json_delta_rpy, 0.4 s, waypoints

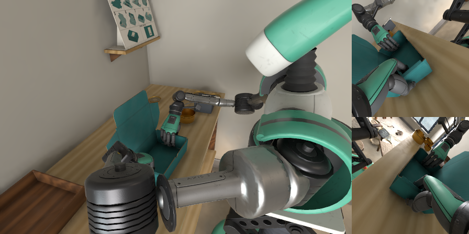R 467 -116 27, 0 1 -100, -8 100 1, 4, tips 15 38 123, 21 57 124, 4 56 124, -13 56 122, -27 58 109. L 468 118 29, 1 0 -100, 8 100 1, 3, tips 16 -37 123, 22 -56 124, 6 -54 121, -12 -54 121, -27 -55 109. Base. Camera 126 541 628, 38 -76 -52, -90 -44 -1

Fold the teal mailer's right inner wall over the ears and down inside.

{"right": {"position": {"x": 1.9, "y": 0.7, "z": -0.3}, "rotation": {"roll": 0.1, "pitch": 0.1, "yaw": -0.3}, "grip": 0.08, "thumb": {"thumb_x": 0.0, "thumb_y": -1.2, "thumb_z": 0.1}, "index": {"index_x": -0.4, "index_y": 1.5, "index_z": -0.4}, "middle": {"middle_x": 0.0, "middle_y": 2.7, "middle_z": -0.7}, "ring": {"ring_x": 0.0, "ring_y": 2.4, "ring_z": -0.4}, "little": {"little_x": 0.0, "little_y": 3.6, "little_z": 0.0}}, "left": {"position": {"x": 1.0, "y": -0.6, "z": -1.0}, "rotation": {"roll": -0.4, "pitch": -0.1, "yaw": -0.7}, "grip": 0.07, "thumb": {"thumb_x": 0.1, "thumb_y": 1.5, "thumb_z": 0.2}, "index": {"index_x": 0.0, "index_y": -1.0, "index_z": 0.0}, "middle": {"middle_x": -0.1, "middle_y": -1.0, "middle_z": 0.1}, "ring": {"ring_x": 0.1, "ring_y": -2.1, "ring_z": 0.1}, "little": {"little_x": 0.0, "little_y": -2.5, "little_z": 0.0}}, "base": {"forward": 0.1, "left": 0.1, "turn_left": 0.0}}
